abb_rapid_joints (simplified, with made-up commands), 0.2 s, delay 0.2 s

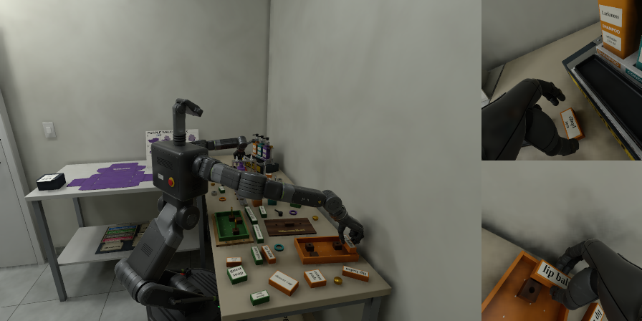R joints 66 108 -83 69 103 -38 3, 255 -809 60, 1 0 -100, 74 -68 0, 24, tips 15 27 124, 24 65 125, 6 66 125, -10 43 56, -22 42 51. L joints 84 12 -75 47 36 -90 104, 700 203 55, 18 -7 -98, -37 -93 0, 68, tips 15 -5 124, 24 -88 126, 6 -88 125, -10 -40 66, -21 -39 60. Torso joints 269. Base. Camera -713 -1121 719, 69 65 -32, 69 -73 0
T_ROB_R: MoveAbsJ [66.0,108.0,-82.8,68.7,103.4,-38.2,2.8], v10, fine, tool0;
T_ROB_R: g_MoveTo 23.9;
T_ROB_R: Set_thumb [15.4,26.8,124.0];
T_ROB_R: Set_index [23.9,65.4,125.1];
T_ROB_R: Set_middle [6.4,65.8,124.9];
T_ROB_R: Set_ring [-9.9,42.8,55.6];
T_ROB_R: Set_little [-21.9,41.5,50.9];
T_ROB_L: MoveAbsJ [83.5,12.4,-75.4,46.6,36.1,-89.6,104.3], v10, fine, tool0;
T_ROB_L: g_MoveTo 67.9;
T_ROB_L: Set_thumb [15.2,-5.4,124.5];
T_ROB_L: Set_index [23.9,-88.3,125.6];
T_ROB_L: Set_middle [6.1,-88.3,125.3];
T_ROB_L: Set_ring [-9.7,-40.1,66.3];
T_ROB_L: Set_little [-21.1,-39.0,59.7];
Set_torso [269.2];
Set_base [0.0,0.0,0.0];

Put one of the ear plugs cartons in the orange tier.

T_ROB_R: MoveAbsJ [66.1,107.5,-84.8,68.3,104.3,-36.2,2.6], v40, fine, tool0;
T_ROB_R: g_MoveTo 9.0;
T_ROB_R: Set_thumb [16.6,37.6,121.2];
T_ROB_R: Set_index [23.4,60.0,124.2];
T_ROB_R: Set_middle [6.4,61.0,123.1];
T_ROB_R: Set_ring [-10.2,42.3,56.1];
T_ROB_R: Set_little [-21.3,41.1,51.3];
T_ROB_L: MoveAbsJ [80.7,11.8,-75.6,45.3,34.6,-86.9,105.6], v80, fine, tool0;
T_ROB_L: g_MoveTo 68.3;
T_ROB_L: Set_thumb [15.3,-5.5,124.3];
T_ROB_L: Set_index [23.8,-89.0,125.6];
T_ROB_L: Set_middle [5.9,-88.4,125.3];
T_ROB_L: Set_ring [-9.7,-40.1,65.9];
T_ROB_L: Set_little [-20.8,-39.1,59.9];
Set_base [-0.1,0.1,0.0];
